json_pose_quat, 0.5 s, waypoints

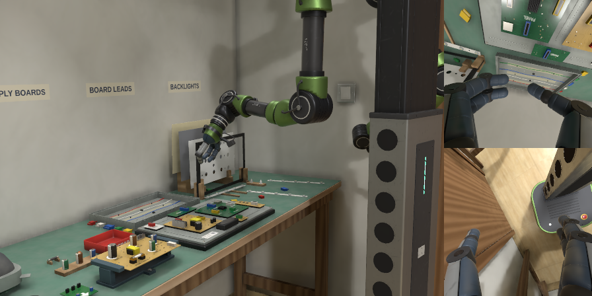R 50 -291 847, -36 -9 -93, 17 97 -16, 126, tips 0 -75 146, 12 74 147, -12 74 147. L 491 294 974, 42 7 -91, -32 94 -7, 27, tips 0 23 129, 12 -22 130, -12 -22 130. Base. Camera -736 1356 1267, 72 -68 -15, -69 -73 -2
{"right": {"position": [0.050, -0.291, 0.847], "rotation": [0.178, -0.099, -0.977, 0.065], "gripper": 0.126, "thumb": [0.000, -0.075, 0.146], "index": [0.012, 0.074, 0.147], "middle": [-0.012, 0.074, 0.147]}, "left": {"position": [0.491, 0.294, 0.974], "rotation": [0.218, -0.169, 0.961, 0.000], "gripper": 0.027, "thumb": [0.000, 0.023, 0.129], "index": [0.012, -0.022, 0.130], "middle": [-0.012, -0.022, 0.130]}, "base": [0.000, 0.000, 0.000]}

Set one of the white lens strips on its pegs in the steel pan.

{"right": {"position": [0.050, -0.292, 0.847]}, "left": {"gripper": 0.028, "thumb": [0.000, 0.023, 0.130], "index": [0.012, -0.022, 0.131], "middle": [-0.012, -0.022, 0.131]}, "base": [0.019, 0.008, -0.297]}
